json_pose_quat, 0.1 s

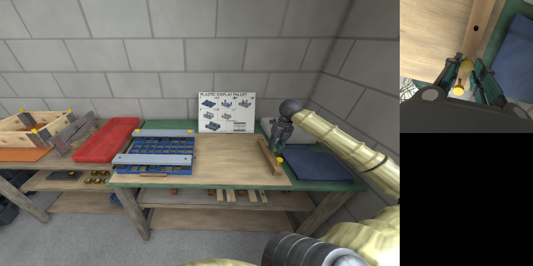R 423 -703 118, 0 0 -100, -54 -84 0, 27. Base. Head -31 35. Camera 126 -56 628, 70 -42 -57, -52 -86 -1
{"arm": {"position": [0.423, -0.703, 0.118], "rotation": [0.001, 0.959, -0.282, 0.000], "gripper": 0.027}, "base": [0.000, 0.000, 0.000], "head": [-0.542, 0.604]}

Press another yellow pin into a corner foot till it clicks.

{"arm": {"position": [0.423, -0.704, 0.129], "gripper": 0.021}, "head": [-0.540, 0.605]}
